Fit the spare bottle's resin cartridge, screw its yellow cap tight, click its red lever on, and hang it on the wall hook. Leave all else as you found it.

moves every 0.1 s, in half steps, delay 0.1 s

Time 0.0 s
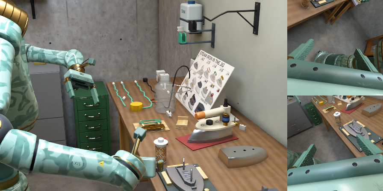C519 R497625480513540591599500486110e423577422 L443619596531557424431458441110e354577646

hold
L498490505496494500500
L494478511488486499500
L487458524475470498500
L478438539460454499500
L472428548448440502500
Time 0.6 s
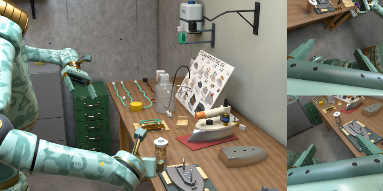C519 R497626480513540591599500486110e423577422 L441611601548543423444448436110e342576646

L470428554440434508500
L466436555441430512500
L463448559448428515500
L459462559465428514500
L453474561486426513500
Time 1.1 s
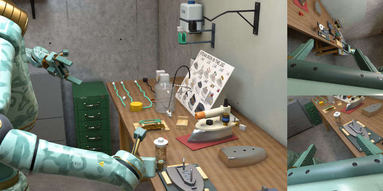C519 R497625480513540591599500486110e423577422 L431596616587520454492416447110e312568642

L449484561507424506500
L448492559524424495500
L452498549540434486500
L455500541553448482500e449554413
L461500529567468482500e460560408
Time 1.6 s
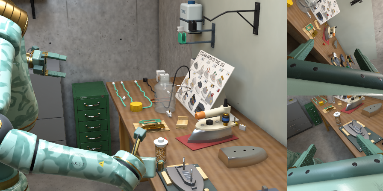C519 R497625480513540591599500486110e423577422 L418594631597516518524430432110e296563631

L465502520581482485500e474542430
L473502513584494490500
L482500504580504496500
L487500500565506498500
L491498500546506499500
